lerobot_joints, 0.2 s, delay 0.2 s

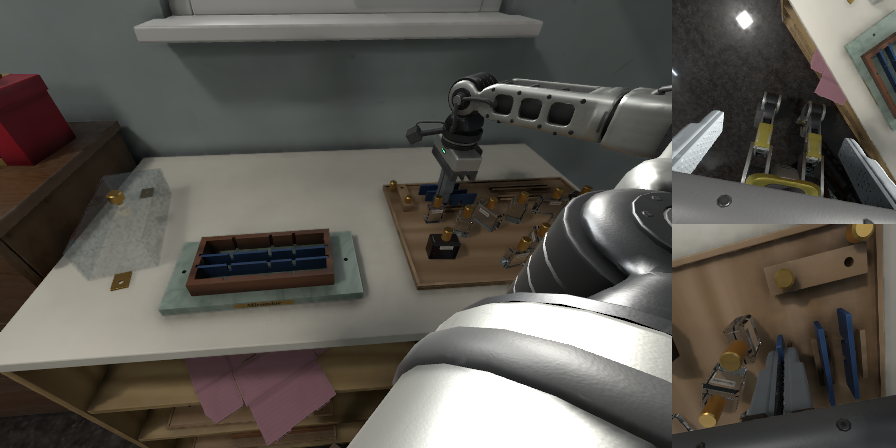R joints 90 102 -98 92 -90 82 -58, 288 -586 51, 0 0 -100, 75 -67 0, 4. L joints 148 26 -110 91 140 -98 59, 360 99 379, 0 0 -100, 0 -100 0, 110. Torso joints 297. Base. Head -46 42. Camera 98 -60 427, 52 -53 -67, -72 -70 0
{"right_j1.pos": 90.4, "right_j2.pos": 101.5, "right_j3.pos": -97.9, "right_j4.pos": 91.7, "right_j5.pos": -90.2, "right_j6.pos": 82.5, "right_j7.pos": -58.0, "right_grip.pos": 3, "left_j1.pos": 147.6, "left_j2.pos": 25.8, "left_j3.pos": -110.5, "left_j4.pos": 90.7, "left_j5.pos": 140.4, "left_j6.pos": -98.5, "left_j7.pos": 59.1, "left_grip.pos": 100, "t1.pos": 296.6, "forward.pos": 0.0, "left.pos": 0.0, "turn_left.pos": 0.0, "pan.pos": -45.9, "tilt.pos": 41.9}

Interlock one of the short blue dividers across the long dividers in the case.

{"right_j1.pos": 92.5, "right_j2.pos": 100.9, "right_j3.pos": -88.7, "right_j4.pos": 95.1, "right_j5.pos": -90.1, "right_j6.pos": 93.6, "right_j7.pos": -52.2, "right_grip.pos": 0, "left_j1.pos": 147.6, "left_j2.pos": 25.8, "left_j3.pos": -110.5, "left_j4.pos": 90.7, "left_j5.pos": 140.4, "left_j6.pos": -98.5, "left_j7.pos": 59.1, "left_grip.pos": 100, "t1.pos": 296.6, "forward.pos": 0.0, "left.pos": 0.0, "turn_left.pos": 0.0, "pan.pos": -45.9, "tilt.pos": 41.9}
